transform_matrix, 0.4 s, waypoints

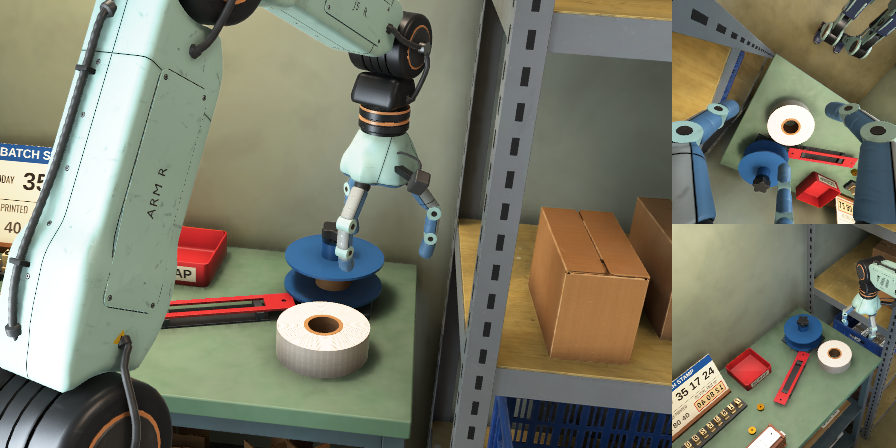R 391 -279 211, -1 0 -100, 14 99 0, 106, tips 0 -64 147, 51 30 147, -51 30 147. Base. Camera -534 -148 659, 91 -8 -41, -6 -100 5
matrix: -0.989 0.144 -0.009 0.391 0.144 0.990 -0.002 -0.279 0.009 -0.003 -1.000 0.211; gripper: 0.106; thumb: 0.000 -0.064 0.147; index: 0.051 0.030 0.147; middle: -0.051 0.030 0.147
base: 0.000 0.000 0.000

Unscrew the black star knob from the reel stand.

matrix: -0.598 0.802 -0.006 0.437 0.802 0.598 0.006 -0.273 0.008 -0.001 -1.000 0.208; gripper: 0.085; thumb: 0.000 -0.051 0.146; index: 0.043 0.025 0.147; middle: -0.043 0.025 0.147
